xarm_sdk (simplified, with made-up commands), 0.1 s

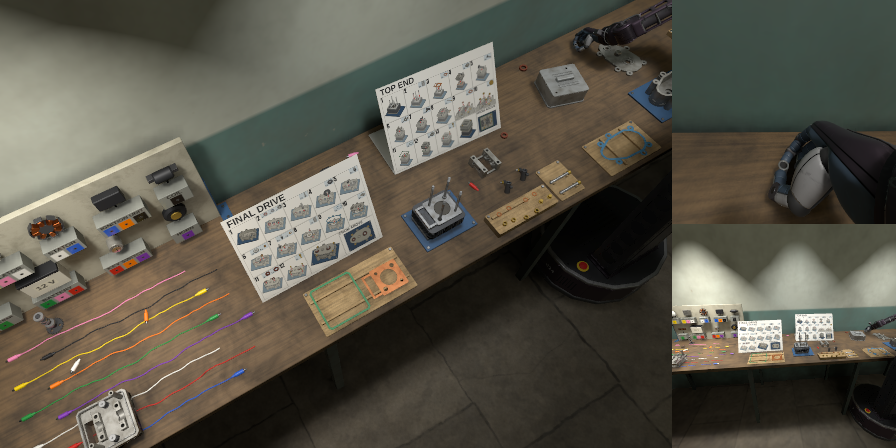R 543 -57 13, 25 44 -87, 87 -49 0, 2, tips 15 27 90, 15 48 92, 6 36 55, -8 34 49, -18 33 45. Base. Camera -350 1401 1407, 44 -19 -88, -49 -87 -5
arm.set_servo_cartesian([542.7, -57.2, 13.1, -180.0, -30.0, 60.5])
arm.set_gripper_position(26)
arm.move_thumb(14.7, 27.1, 90.1)
arm.move_index(15.3, 47.8, 91.9)
arm.move_middle(5.6, 36.4, 54.8)
arm.move_ring(-8.2, 33.8, 49.3)
arm.move_little(-17.9, 33.4, 44.6)
base.move(0.0, 0.0, 0.0)

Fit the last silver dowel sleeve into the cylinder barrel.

arm.set_servo_cartesian([547.1, -74.2, 50.5, -180.4, -29.8, 57.2])
arm.set_gripper_position(0)
arm.move_thumb(15.5, 34.1, 86.8)
arm.move_index(16.4, 41.0, 88.5)
arm.move_middle(5.6, 36.4, 53.5)
arm.move_ring(-8.2, 33.8, 48.3)
arm.move_little(-17.7, 34.0, 43.6)
